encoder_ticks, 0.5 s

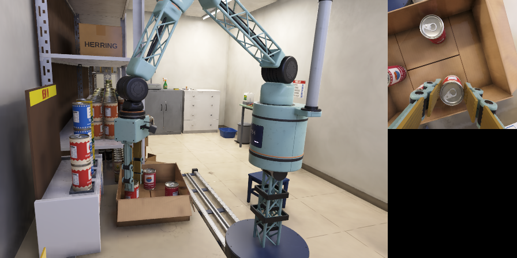R joints -21 58 95 0 27 -130, 807 295 847, 0 0 -100, 49 87 0, 51. Torso joints 250. Base. Camera 869 1215 1244, -29 -93 -21, -96 29 4
1811,2709,3125,2046,2357,573,51,250,0,0,2048

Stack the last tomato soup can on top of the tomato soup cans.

1800,2614,3101,2049,2475,752,42,250,0,0,2048
